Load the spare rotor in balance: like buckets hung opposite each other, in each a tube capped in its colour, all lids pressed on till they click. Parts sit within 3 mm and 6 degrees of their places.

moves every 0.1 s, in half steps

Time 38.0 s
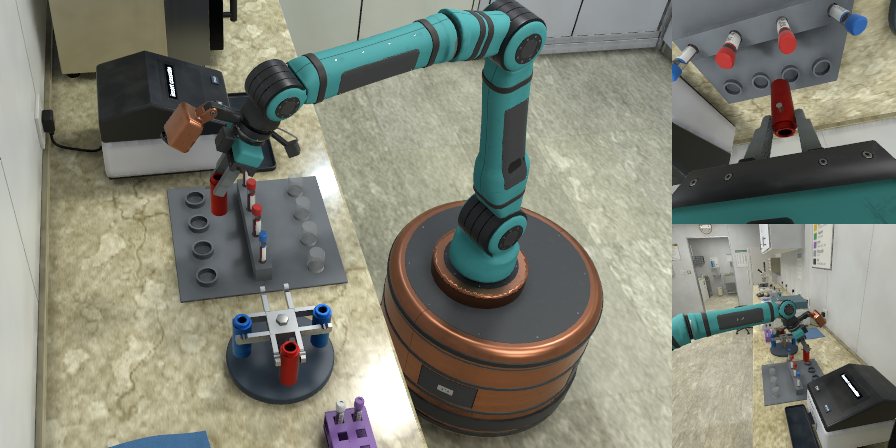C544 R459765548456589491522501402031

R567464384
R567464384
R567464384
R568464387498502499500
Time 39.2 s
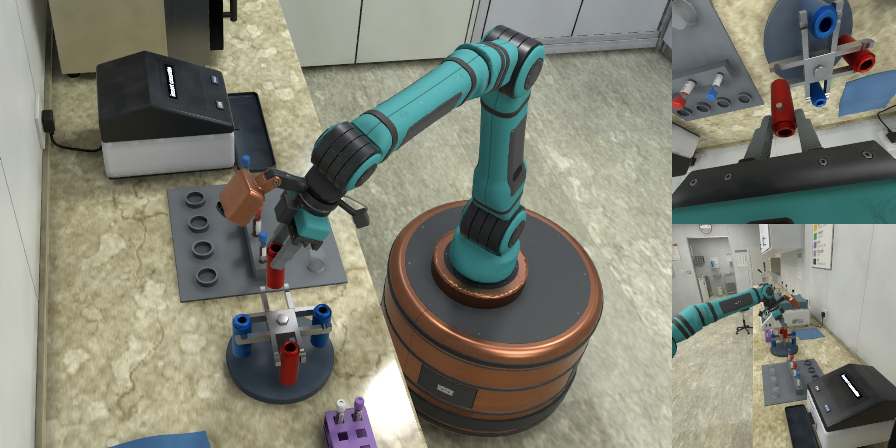C544 R487757496456590491521500402031

hold
hold
hold
R501502502
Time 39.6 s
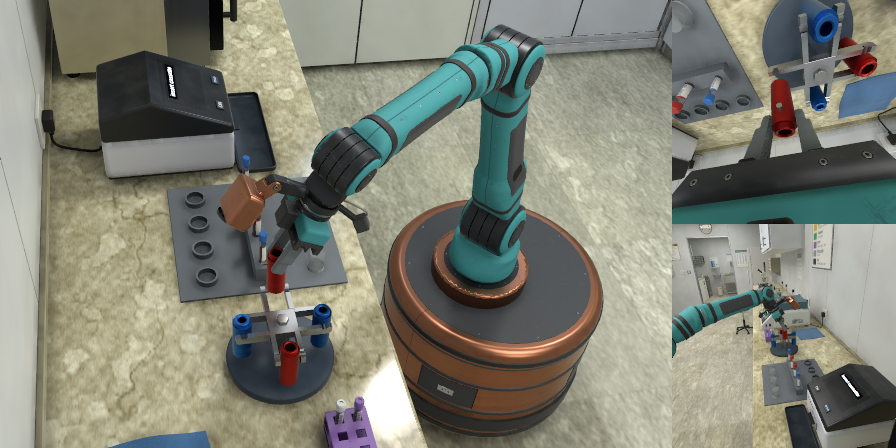C544 R488758496457590491521500402031

R501510502501500502500
R501520502
R501528502
R501542502
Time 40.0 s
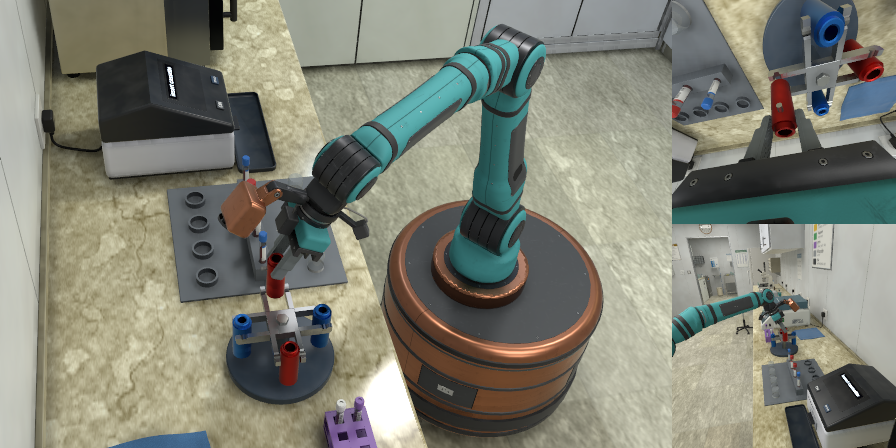C544 R488762496456589491521501402031

R501556502
R501568502
R501568502
R501556502
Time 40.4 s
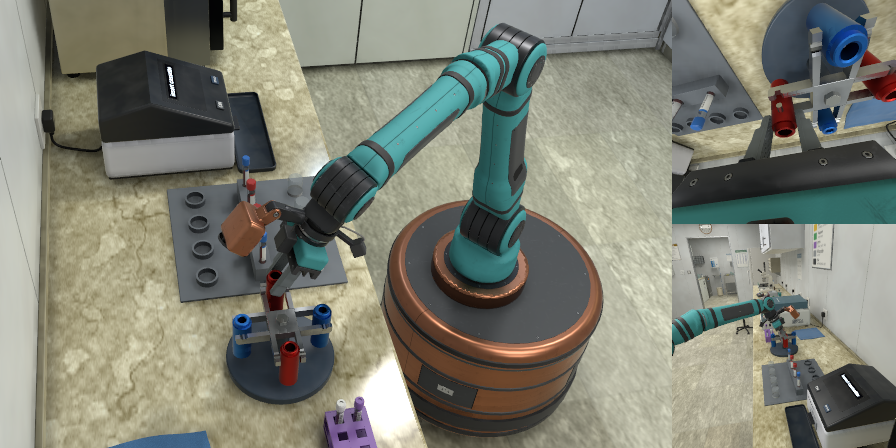C544 R487772496456589491521501402031

R503540503
R501520502
hold
hold
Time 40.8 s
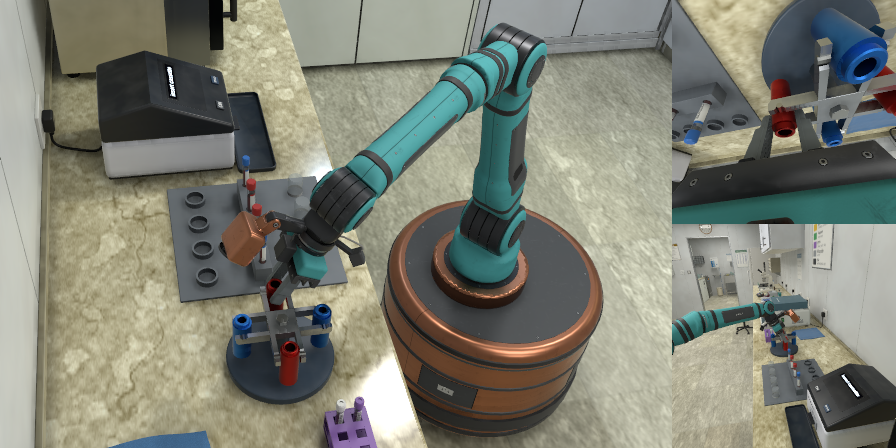C544 R487778496456589491521501402031

R501498502
hold
hold
R501498502500500500515
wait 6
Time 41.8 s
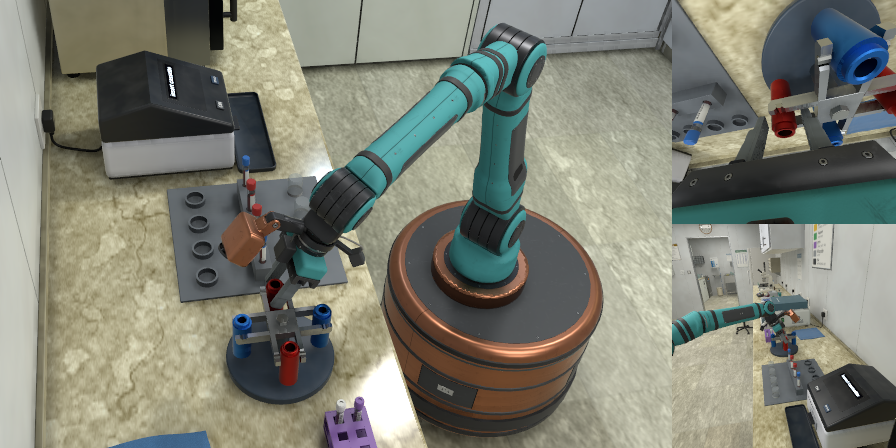C544 R488778496456589491521501402046

hold
R501482502
R501460502498500499500
R501426502498496499492
R500394506498488499500
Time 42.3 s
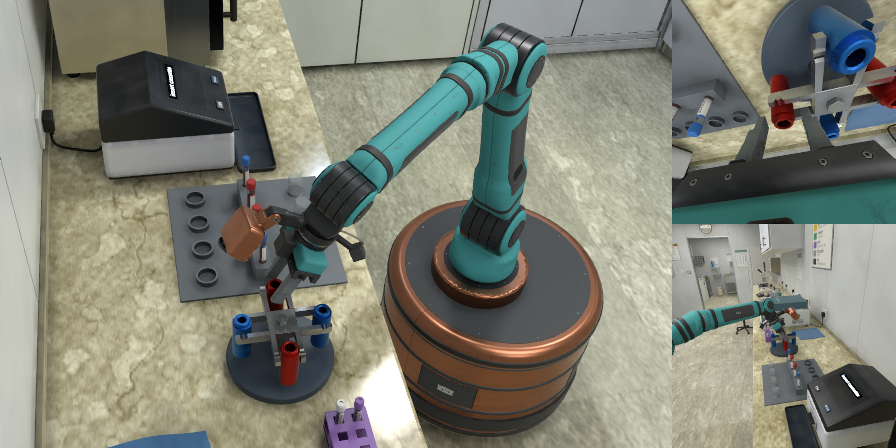C544 R487773496456589491522500402045

R499378516498480499500
R495382536500472500500
R491412562500468500500
R483458590500466500500
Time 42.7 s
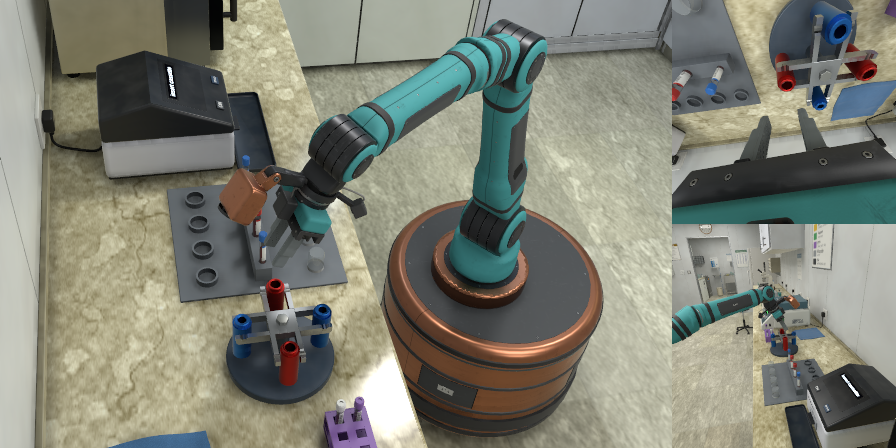C544 R487755500458589485535500406038

R479504609500466500500
R478540617500464500500
R478558612500466500500
R482564601501470498500
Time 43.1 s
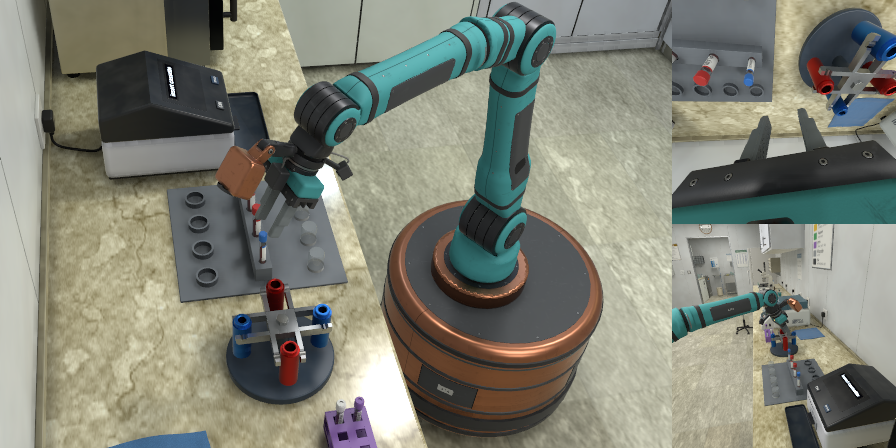C544 R483759518462590476553500415038

R486560579501476498500
R491552549
R498536524500492500500
R500520508
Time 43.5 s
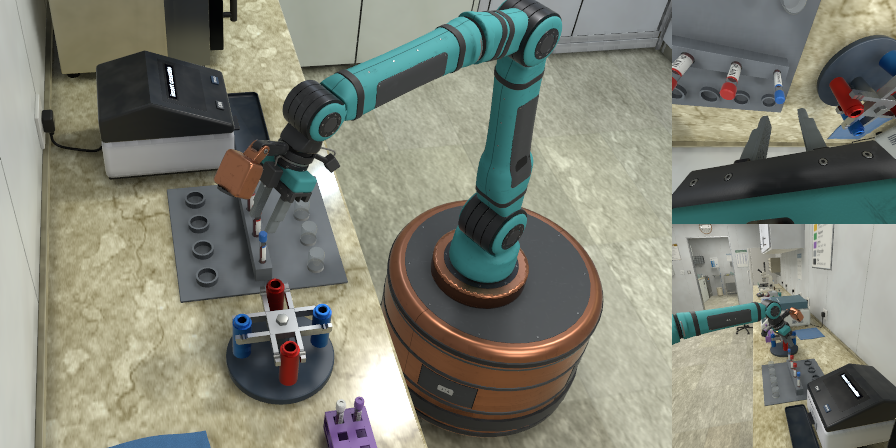C544 R481768528466590473562500422038

R502506504
hold
hold
hold
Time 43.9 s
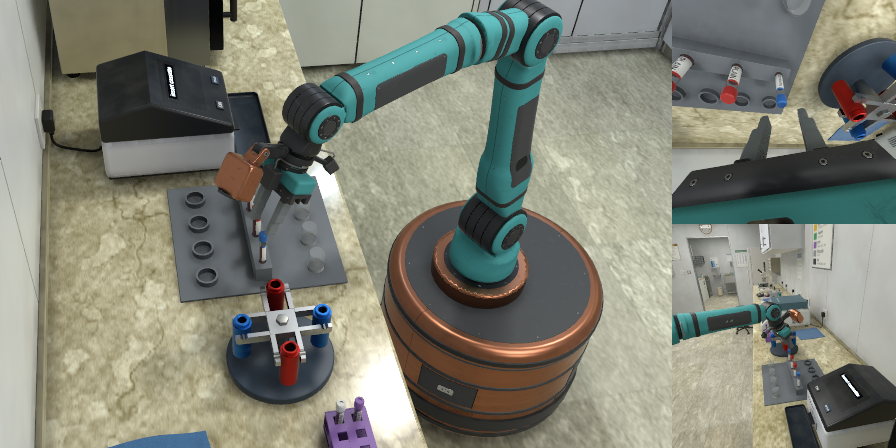C544 R481769528466590473563500422038

R503510503
R503524503
R503538503
R501542501
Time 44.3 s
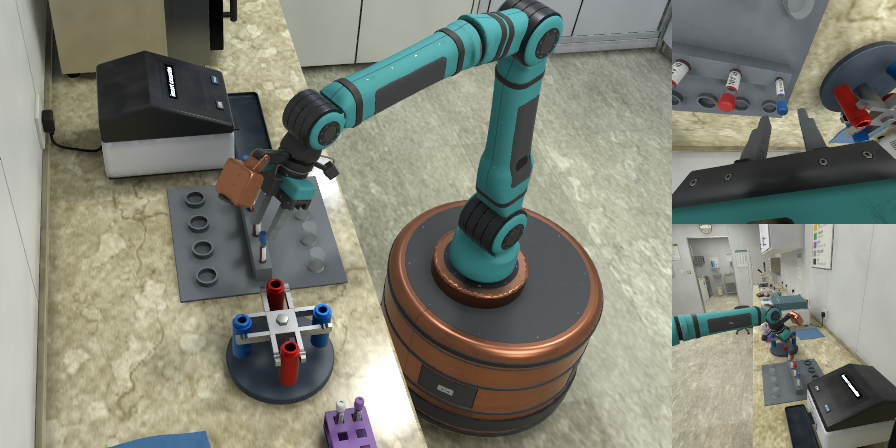C544 R481774528466590473563500422038

R501534501
R501524501
hold
hold
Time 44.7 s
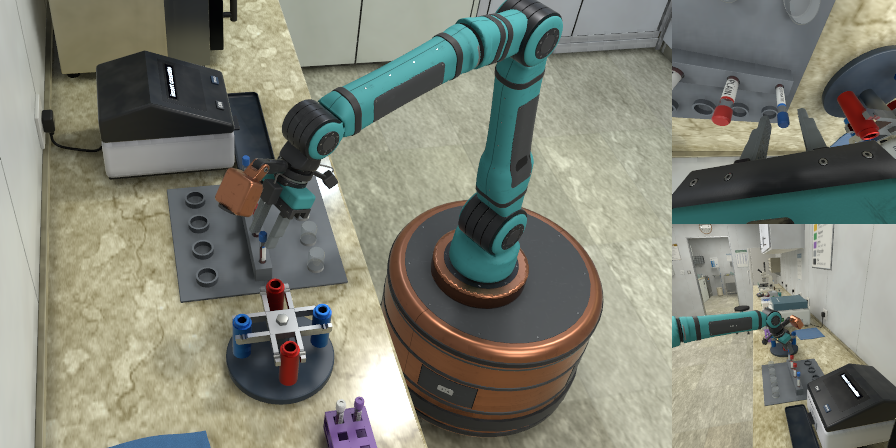C544 R481778528466590473563500422038

hold
R502498504500500500462
hold
hold
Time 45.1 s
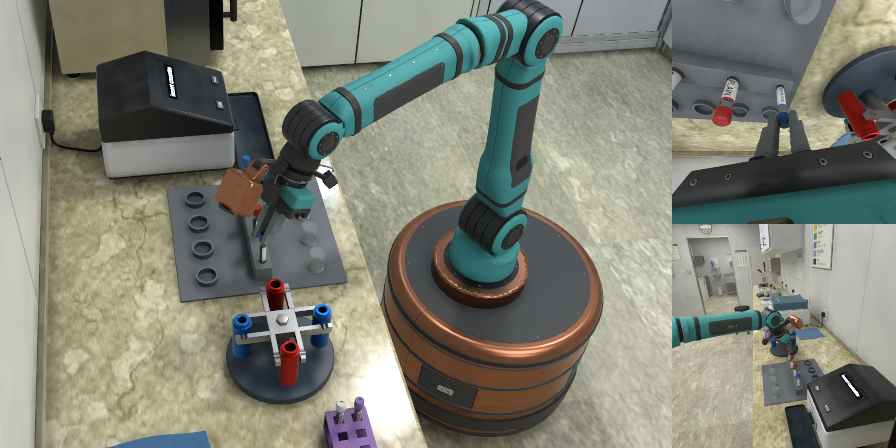C544 R481778528466590473563500422014

hold
R501494501
R501474501
R501446501
R503410500499498501500
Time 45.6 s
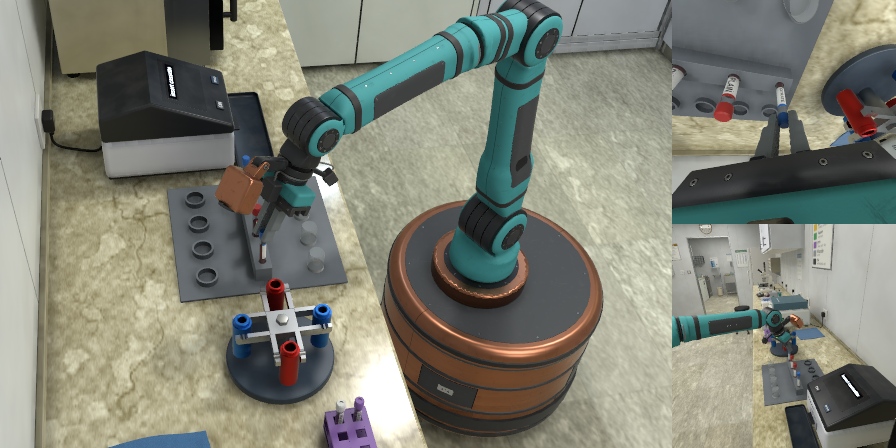C544 R481776528466590473563500422014

R506386497500494500500
R509370487500490500500
R518368475500488500500
R529378456500486500500
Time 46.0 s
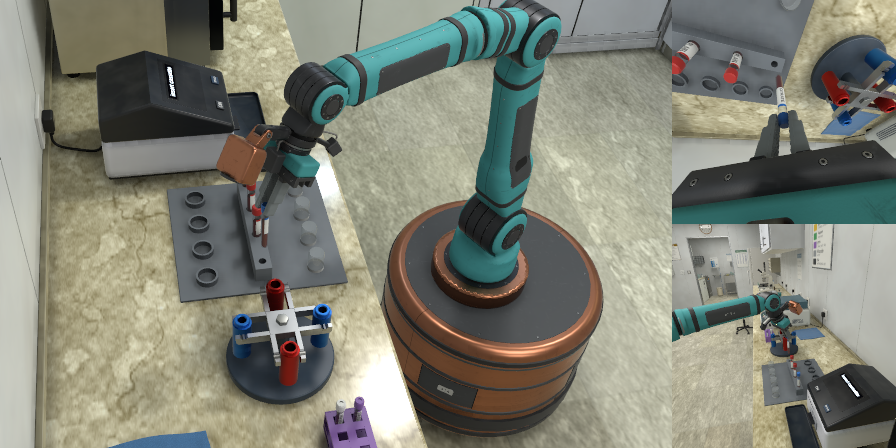C544 R482758527467590472565500424014

R541392437497486500500
R553418416499484499500
R563444400499484499500
R568470390500484500500
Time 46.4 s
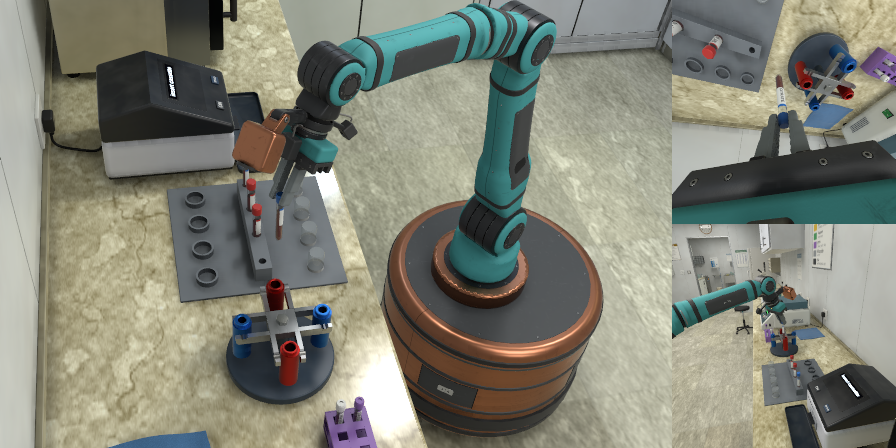C544 R488742516469590469571500430014

R572490386498484501500
R572502384498484501500
R572506387497484500500
R565512399499486498500
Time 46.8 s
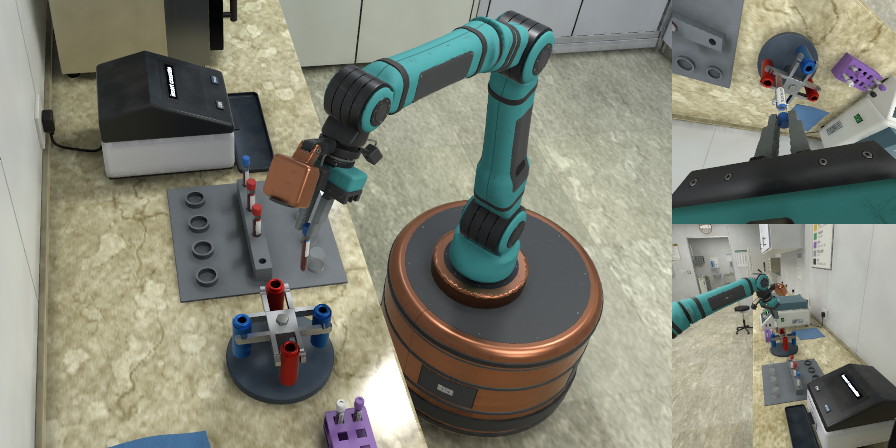C544 R501740494472590466578501437014

R554520416499490498500
R536526445
R520526473497496499500
R509518492
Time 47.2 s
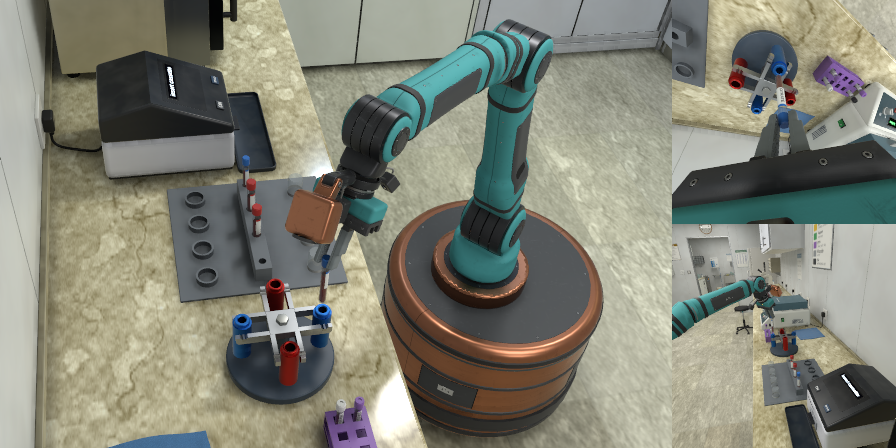C544 R508744483474590465581500441014

hold
R501500502500500500500
R501498502
hold
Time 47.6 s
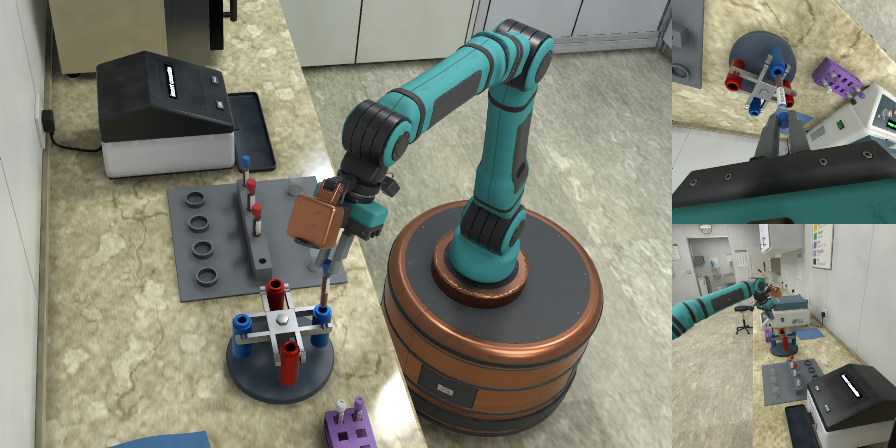C544 R509746482474590464581500442014

hold
R500502504
R500508504
R500518504
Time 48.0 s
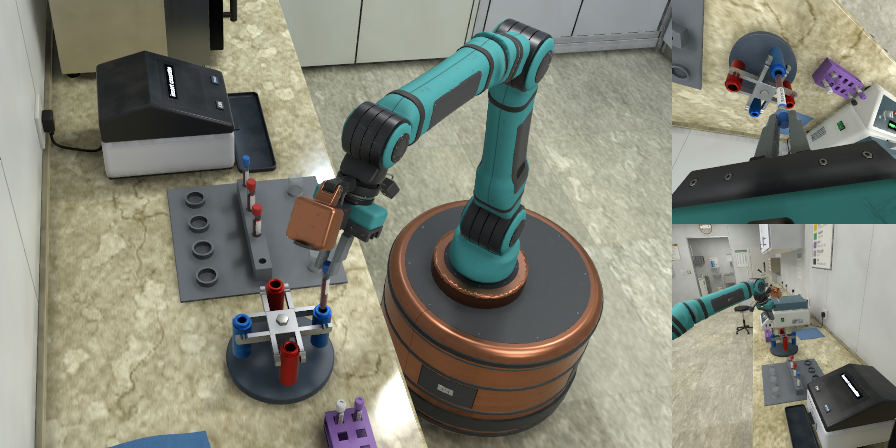C544 R508747482474590464581500442014

R502528503
R502550503
R502570503
R502584503
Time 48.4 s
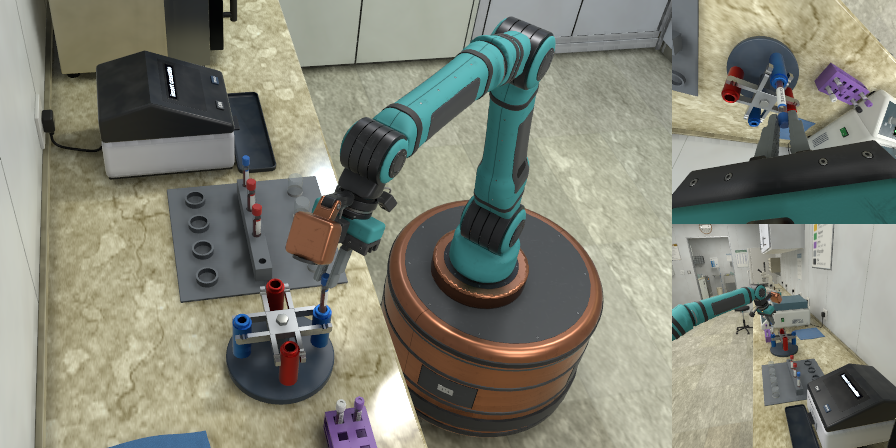C544 R508756483474590464581500442014

R502586503
R502568503
R502546503
R502522503
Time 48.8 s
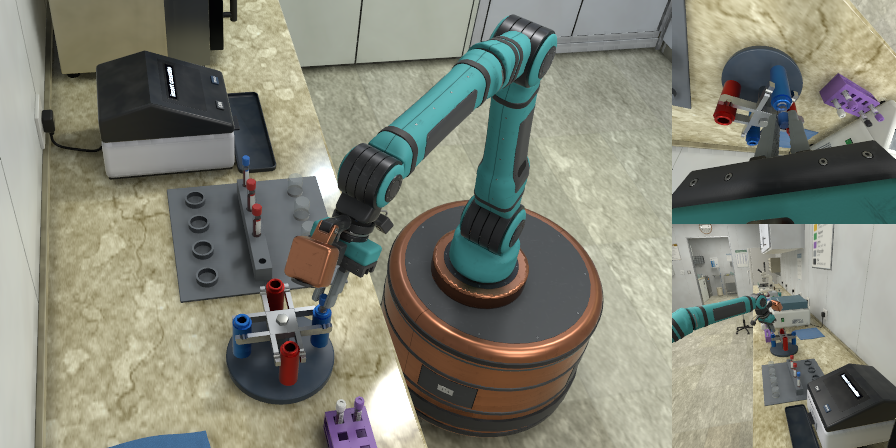C544 R509767483474590464581500442014

hold
hold
hold
R501498502500500500516
hold
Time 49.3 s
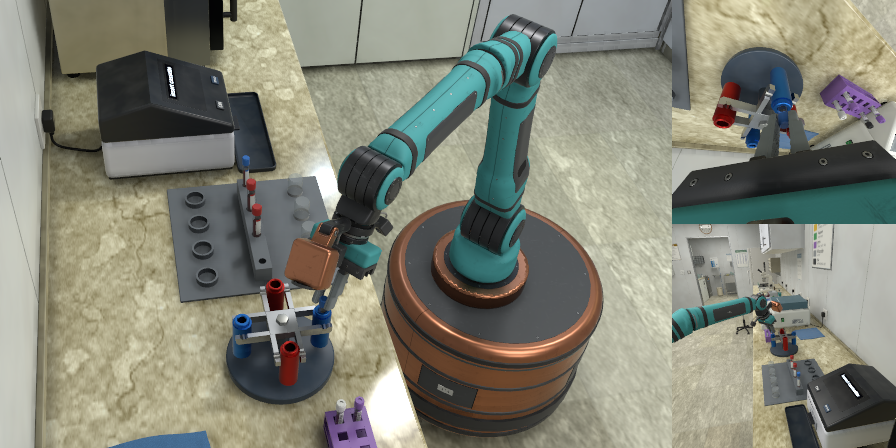C544 R509768483474590464581500442020

hold
hold
R500492504
R500472504
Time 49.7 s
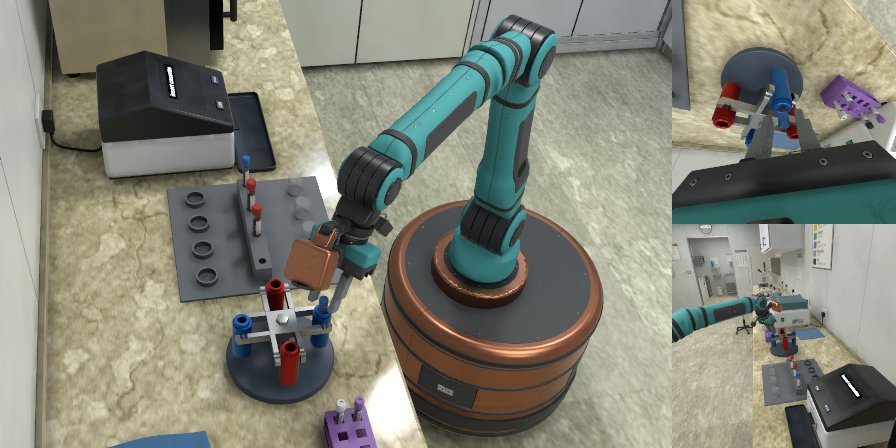C544 R509768483474590464581500442030

R500446504
R497414511500504500500
R491394524500508500511
R477392550498512501500
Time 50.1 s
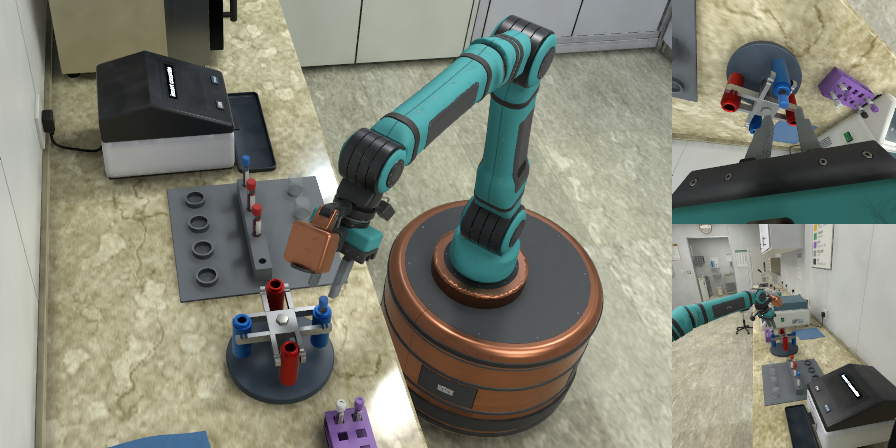C544 R508757484474590465580500440031

R464406578498514501500
R452438602498516501500
R445468616500518500500
R442496621500518500500
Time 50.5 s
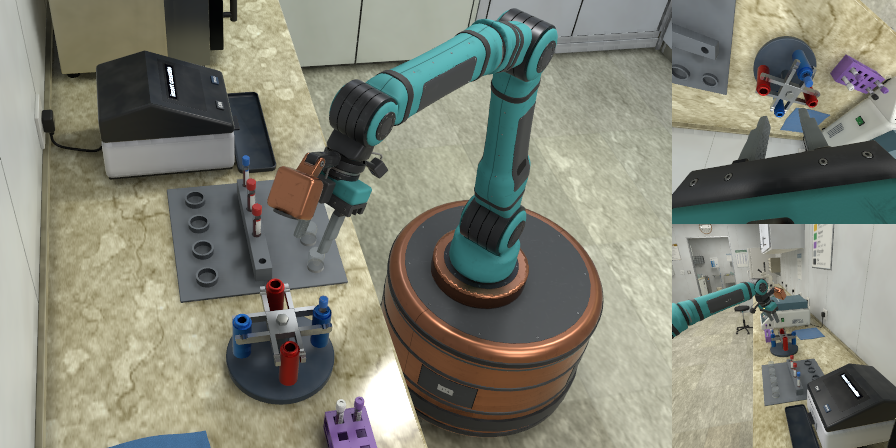C544 R502746496471590466576500434041

R441512624501518502500
R442526622501518502500
R442532620501518502500
R442534622500518500500
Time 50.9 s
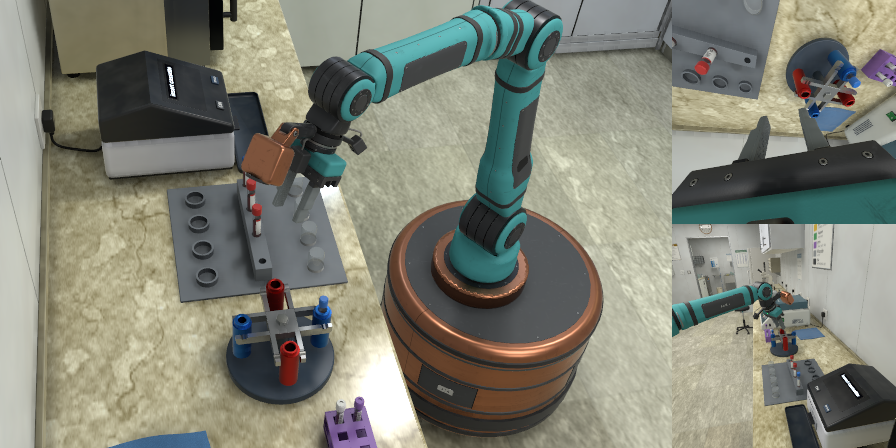C544 R492748515468590469568500427041

R443536620499518501500
R445542620500516503500
R449552612501516501500
R458566594501514501500
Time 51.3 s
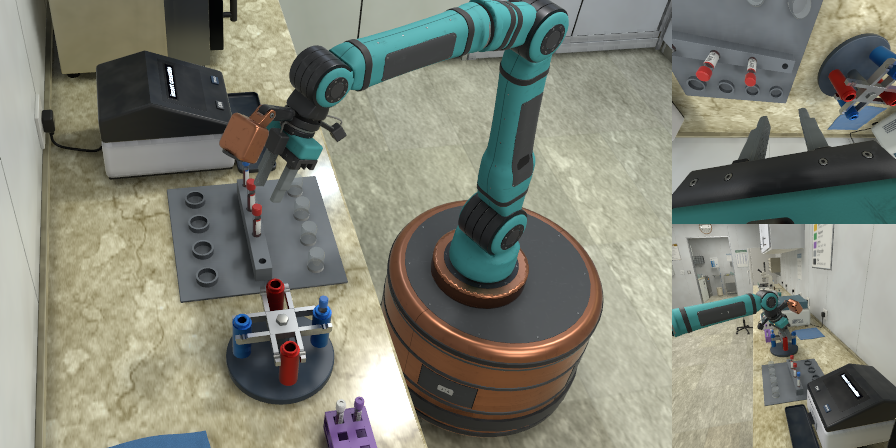C544 R481756537464589472560499420041

R469574569502512501500
R482568540502508501500
R492552519502506501500
R499528507
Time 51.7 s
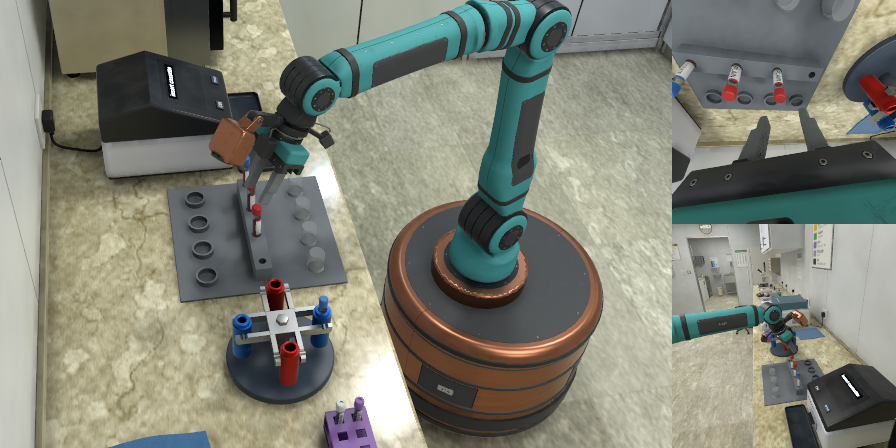C544 R477767546463589475556500417041

hold
hold
hold
hold
R502510501
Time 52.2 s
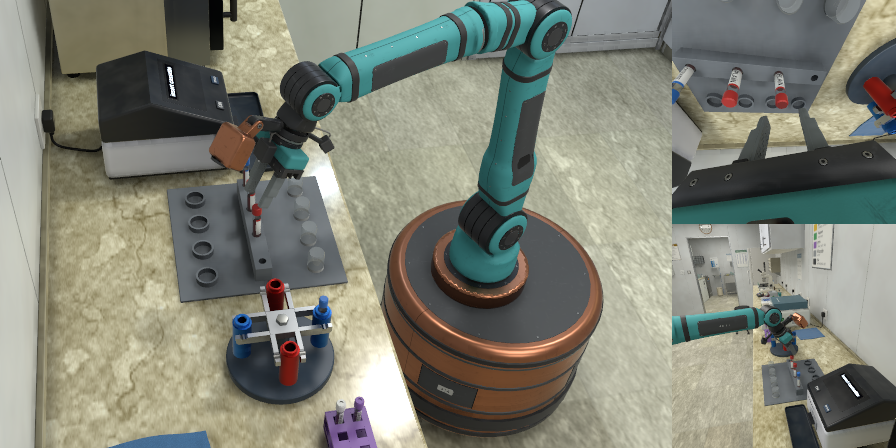C544 R477769546462589475555500416041

R502524501
R502538501
R502542501
R502534501
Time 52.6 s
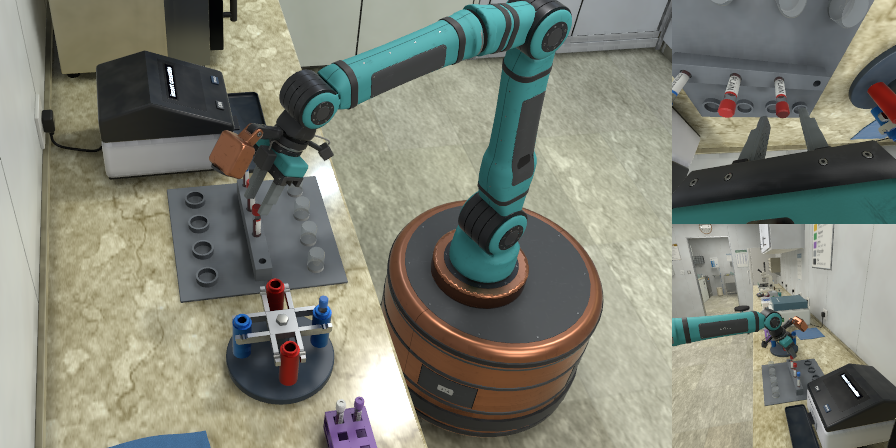C544 R477774546462589476555500416041

R503524502
R503512502
hold
hold
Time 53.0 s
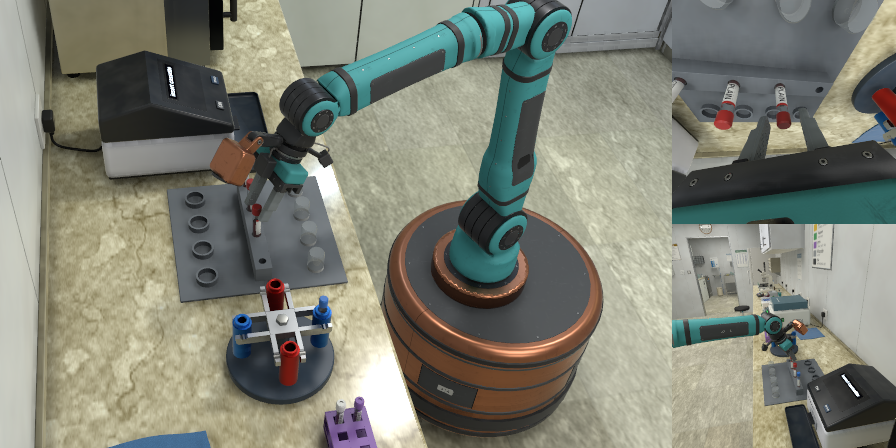C544 R477778546462589475555500416041

R500498503500500500460
hold
hold
hold
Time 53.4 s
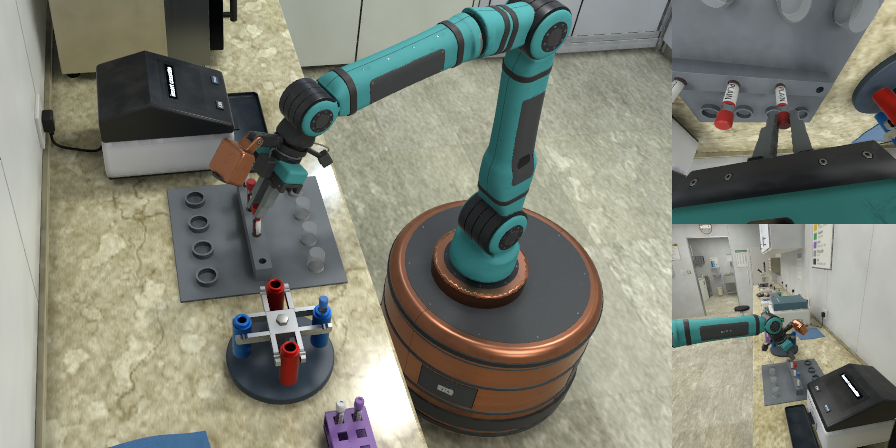C544 R477778546462589475555500416017

R502492501
R502470501
R502440501
R502402497500496500500
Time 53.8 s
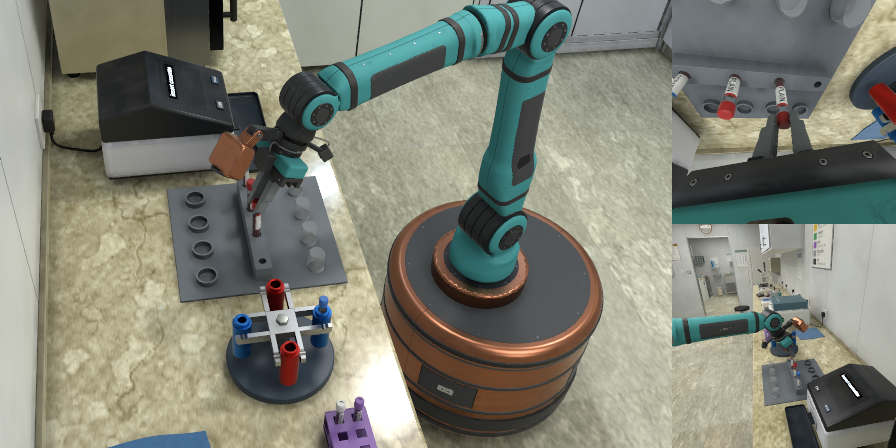C544 R477773546462589476555500416017

R505376494500494500500
R507360478500490500500
R511360460500488500500
R516372433500486500500
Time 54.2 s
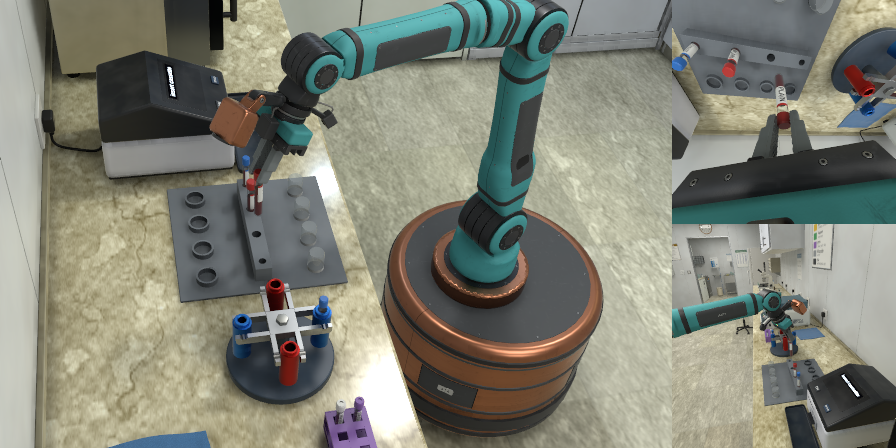C544 R478751542464589474560501420017

R521390410500484500500
R526416389497484500500
R530440373497484500500
R533464362497484500500
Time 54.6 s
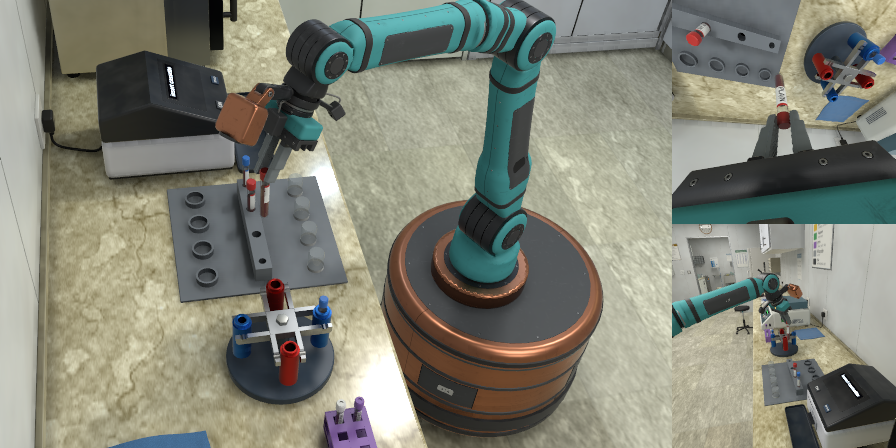C544 R482737523466589470566500425017

R533482357500484500500
R535496357500482500500
R535506357499482499500
R535512356497484500500
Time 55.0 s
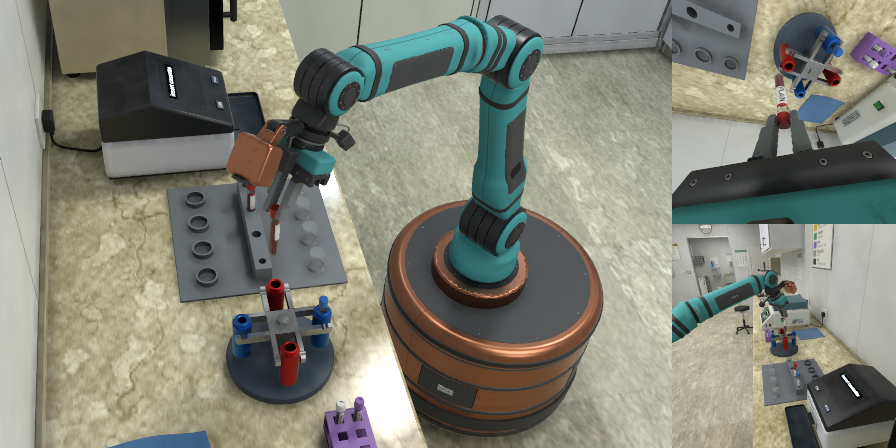C544 R487737499469590468573501432017

R533514357497484500500
R533516357497486500500
R533516360499486498500
R532520372500488500500
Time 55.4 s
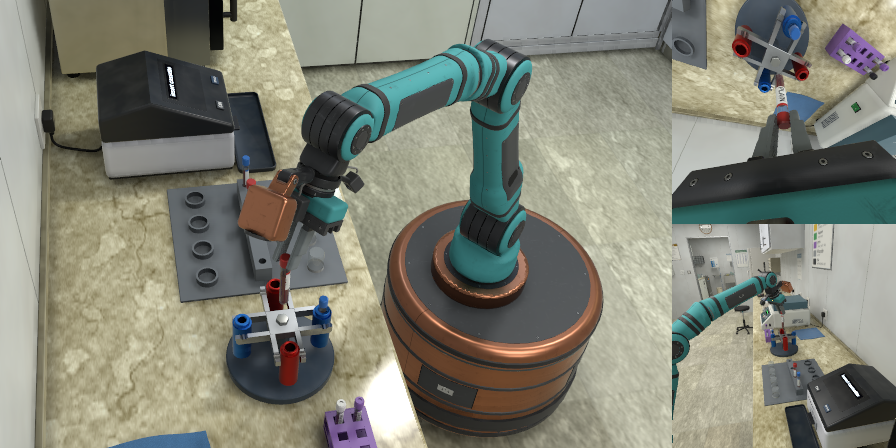C544 R492739478472589465578500438017

R528524389500488500500
R520528425
R512530459
R504520488
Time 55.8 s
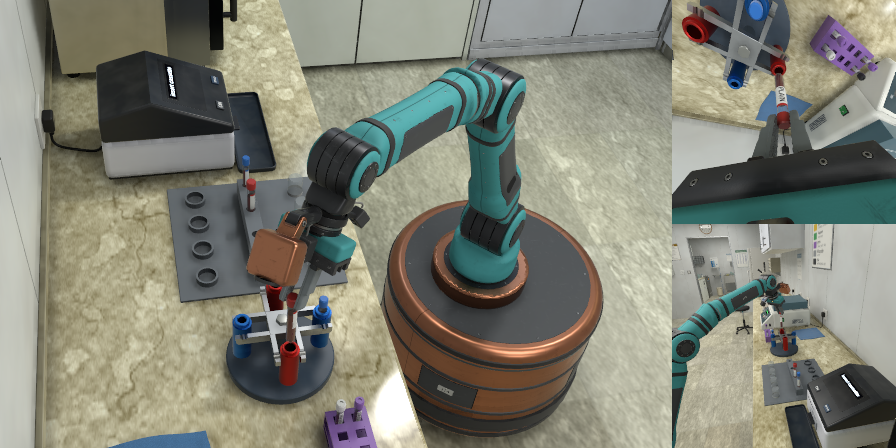C544 R495744463474590464581500442017

R502510499
hold
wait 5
R500496504
hold
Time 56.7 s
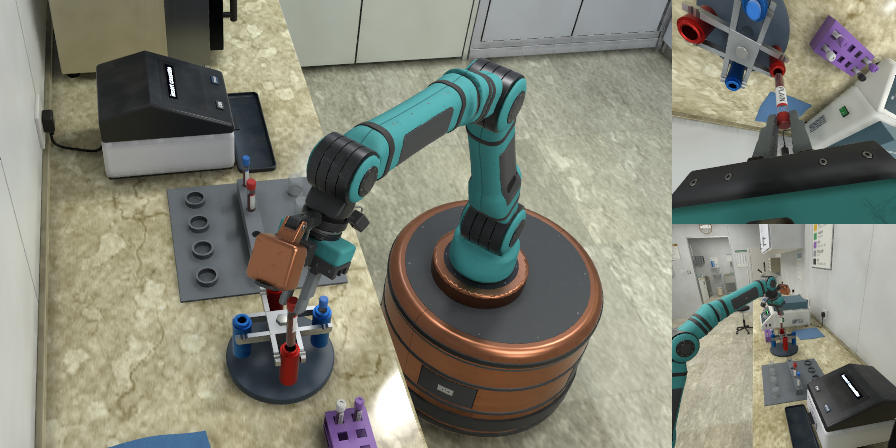C544 R496746462474589464581500442017

hold
R500502504
R500508504
R500518504
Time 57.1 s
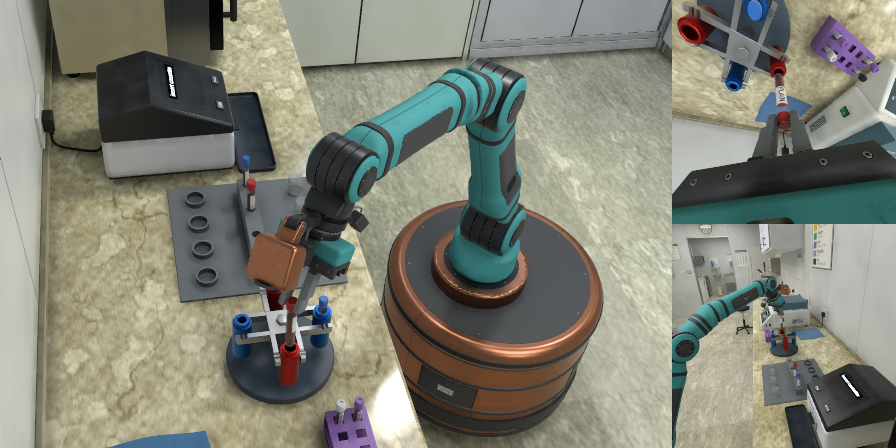C544 R495747462474589464581500442017

R502528503
R502548503
R502570503
R502584503
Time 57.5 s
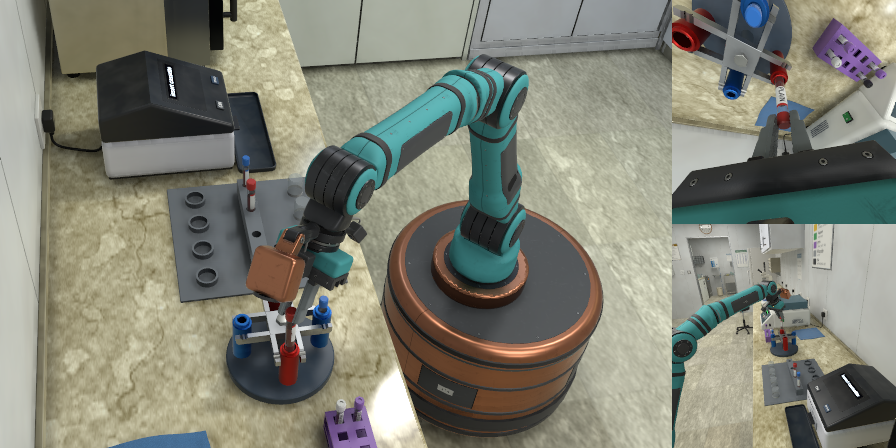C544 R495754462474589464581500442017

R502586503
R502568503
R502548503
R502522503
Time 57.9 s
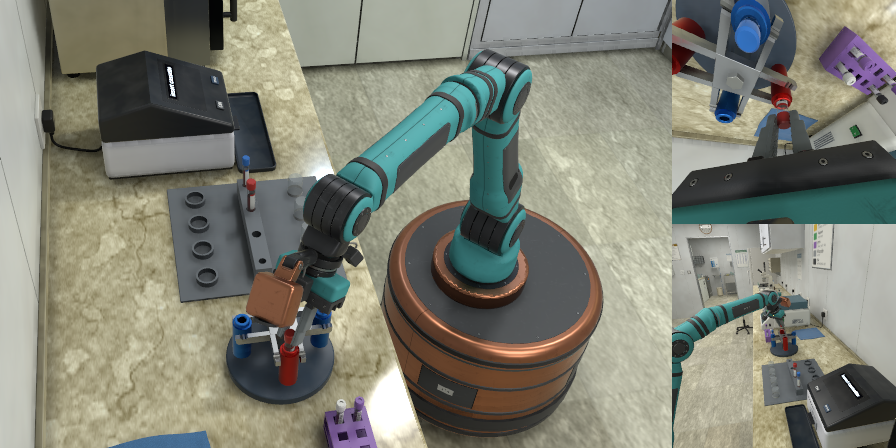C544 R495767463474589464581500442017

R502508503
hold
hold
hold
R501498502500498500516
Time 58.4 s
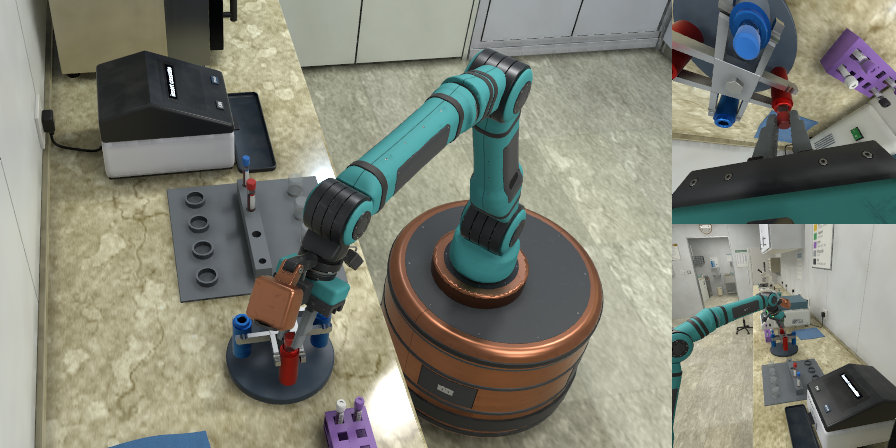C544 R495768463474589464581500442017

hold
hold
hold
R502492503
R502470503
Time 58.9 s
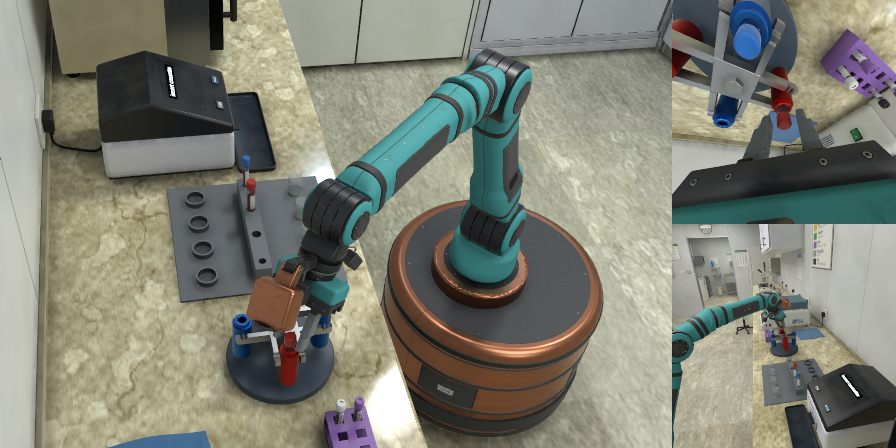C544 R495768463474589464582500442033

R500444504498502501500
R498410515500506500500
R495390534500510500508
R488392564500512500500
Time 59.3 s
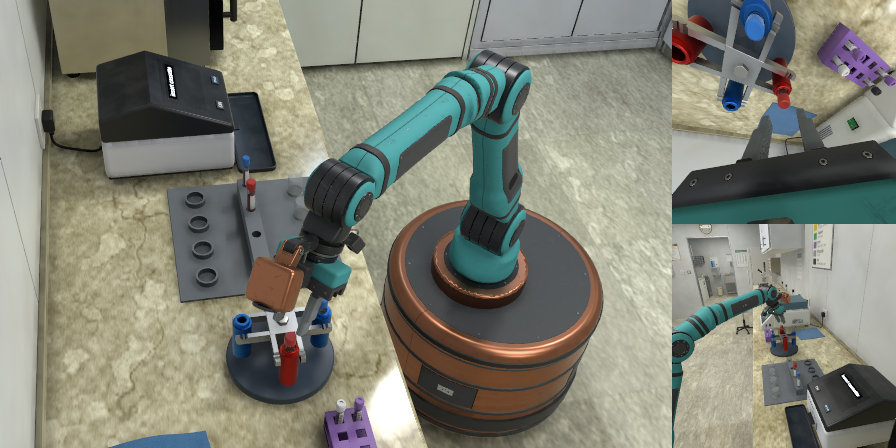C544 R495759463473589464581500441035

R482410594500514500500
R476442619500516500500
R473468633500516500500
R470496640500518500500
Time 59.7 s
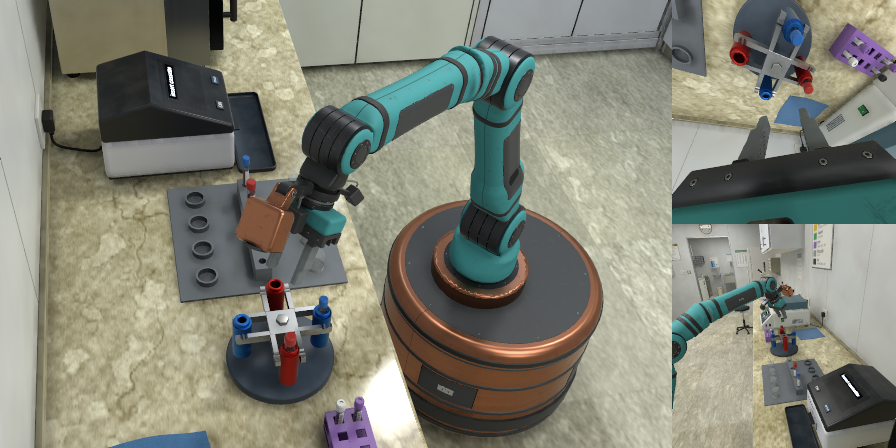C544 R491745481470589466575500434041

R471512640502518499500
R472524641502518499500
R473530638503518500500
R471532639501518501500
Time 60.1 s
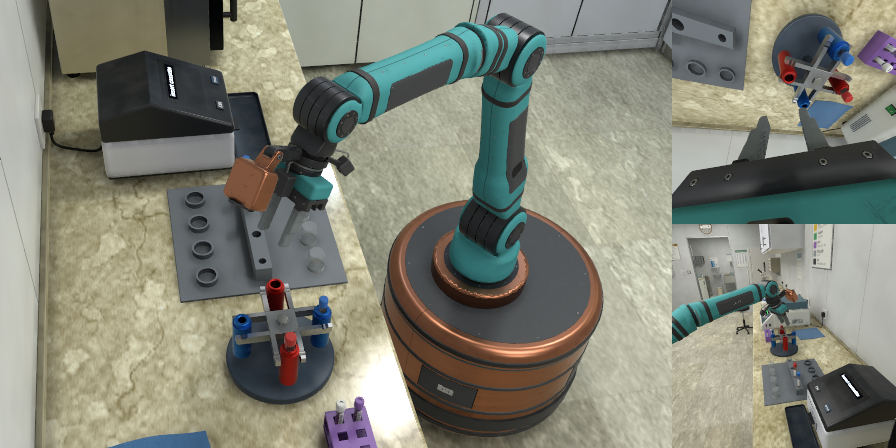C544 R486749504468590470568499427041

R473532638501518501500
R471532638500518500500
R473534638501518499500
R472534637501518499500
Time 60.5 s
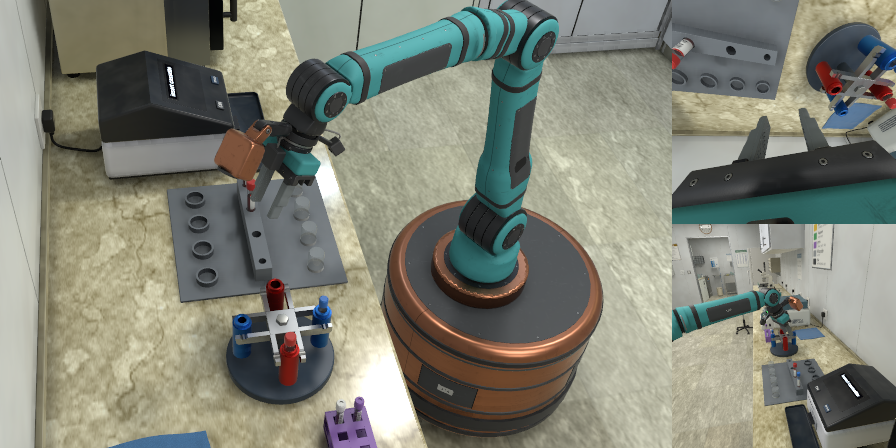C544 R481755526465590473560499420041

R473534638503518500500
R472532638502518501500
R472534636502516501500
R474536625502514501500
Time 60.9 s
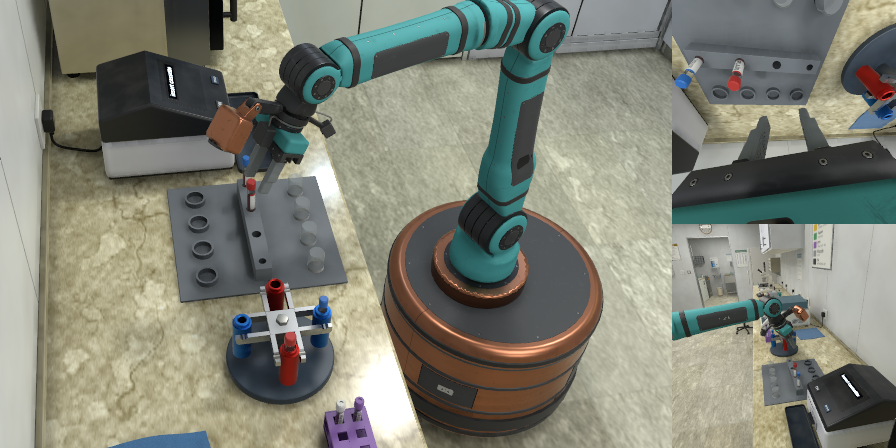C544 R476761549462590477552500414041

R479540610501512498500
R486540578
R492536545501506498500
R498524518
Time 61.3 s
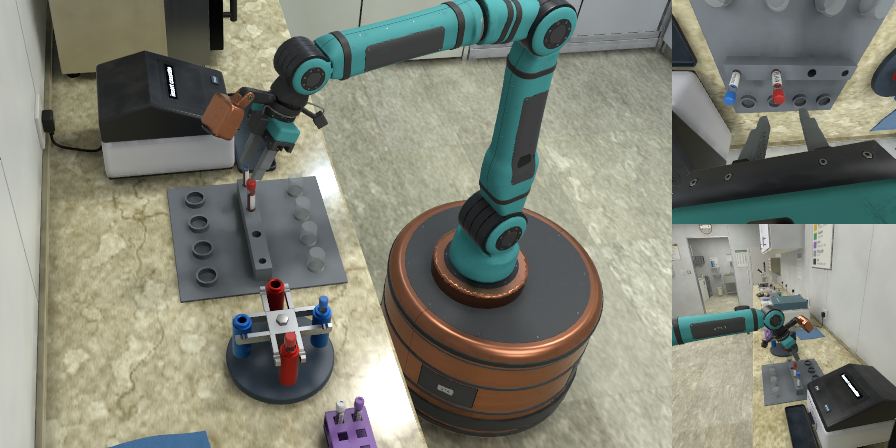C544 R473767563462590479547499412041

R501510506502502501500
hold
hold
hold
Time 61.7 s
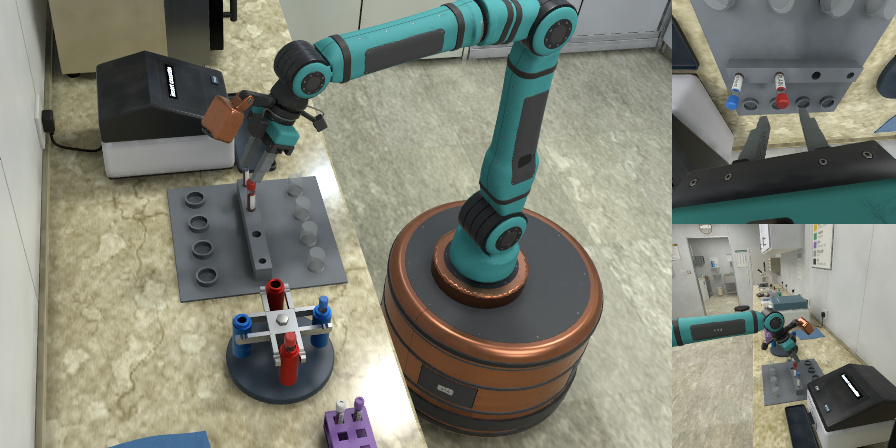C544 R473769564462590480546500411041

hold
R502498501
R503498499
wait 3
R502510501
R502524501
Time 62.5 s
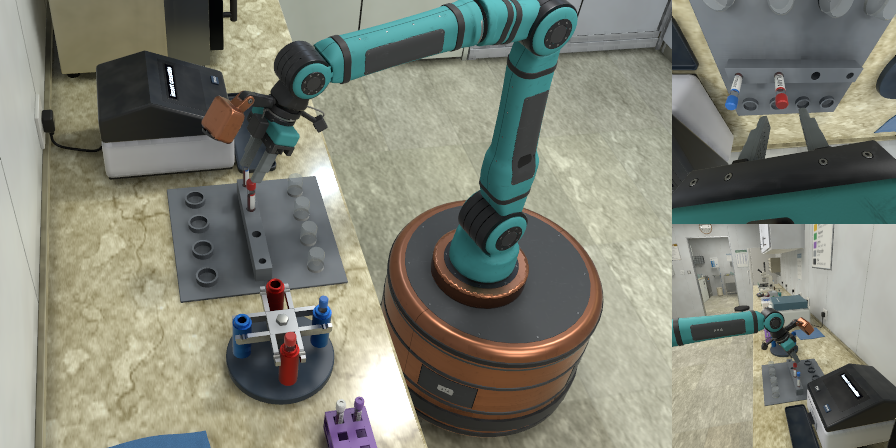C544 R473769564462590480546500411041

R502538501
R502542501
R502536501
R502524501
